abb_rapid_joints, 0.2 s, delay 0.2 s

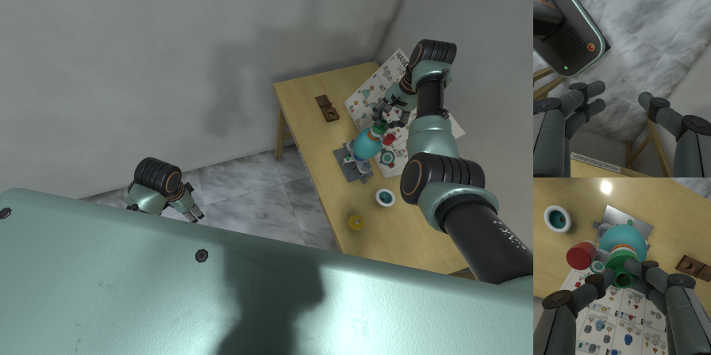R joints 49 3 48 2 -97 -56, 649 -264 998, 0 0 -100, 59 81 0, 12, tips 0 -16 145, 12 10 146, -12 15 147. L joints -27 16 128 15 -100 -118, 271 279 918, 0 0 -100, 62 79 0, 36, tips 0 27 145, 12 -27 147, -12 -26 146. Torso joints 866. Base. Camera 113 12 1605, 41 8 -91, 20 -98 0
T_ROB_R: MoveAbsJ [48.5,2.8,48.3,2.0,-96.8,-55.9], vmax, fine, tool0;
T_ROB_R: g_MoveTo 11.5;
T_ROB_R: Set_thumb [0.0,-15.7,145.1];
T_ROB_R: Set_index [11.5,10.5,146.2];
T_ROB_R: Set_middle [-11.5,15.5,146.8];
T_ROB_L: MoveAbsJ [-27.0,16.1,128.2,14.5,-100.0,-118.1], vmax, fine, tool0;
T_ROB_L: g_MoveTo 36.3;
T_ROB_L: Set_thumb [0.0,26.9,145.0];
T_ROB_L: Set_index [11.5,-26.6,146.6];
T_ROB_L: Set_middle [-11.5,-26.3,146.4];
Set_torso [866.1];
Set_base [0.0,0.0,0.0];

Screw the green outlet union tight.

T_ROB_R: MoveAbsJ [48.6,2.6,48.1,1.8,-96.7,-30.4], vmax, fine, tool0;
T_ROB_R: g_MoveTo 0.0;
T_ROB_R: Set_thumb [0.0,3.9,135.9];
T_ROB_R: Set_index [11.5,-2.6,140.5];
T_ROB_R: Set_middle [-11.5,-2.3,139.7];
T_ROB_L: MoveAbsJ [-27.1,16.1,128.2,14.5,-99.9,-118.1], vmax, fine, tool0;
T_ROB_L: Set_thumb [0.0,26.8,145.0];
T_ROB_L: Set_index [11.5,-26.7,146.6];
T_ROB_L: Set_middle [-11.5,-26.4,146.3];
Set_base [0.0,-0.2,0.0];
